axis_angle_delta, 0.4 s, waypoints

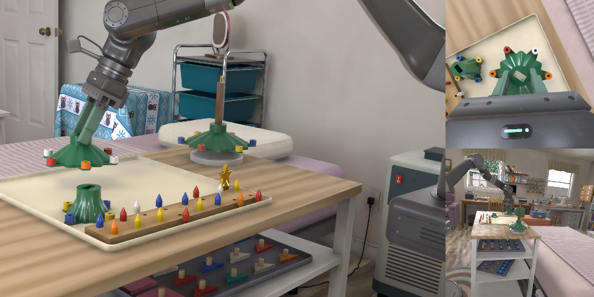R 623 487 910, 12 42 -90, 96 -28 0, 40. Base. Camera -381 1074 1158, 70 -67 -22, -68 -73 6

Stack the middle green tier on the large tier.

position: 1.5 -12.6 8.3; rotation: -0.06 0.05 -1.00 4.5; gripper: 3.6
base: 0.0 0.0 0.0
